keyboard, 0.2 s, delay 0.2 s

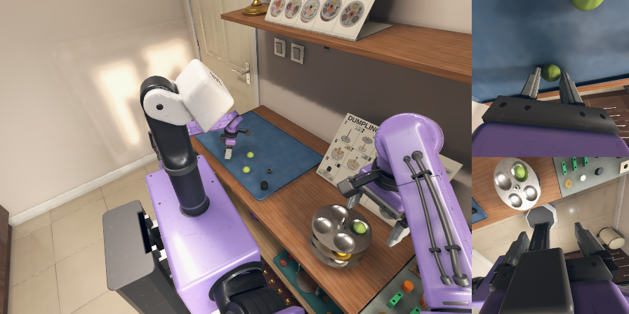R 239 465 303, 0 100 0, 43 0 -90, 94. L -128 835 986, -24 97 -1, 5 0 -100, 40. Base. Camera 863, -7 66 75, 99 10 0

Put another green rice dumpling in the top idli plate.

L> x6
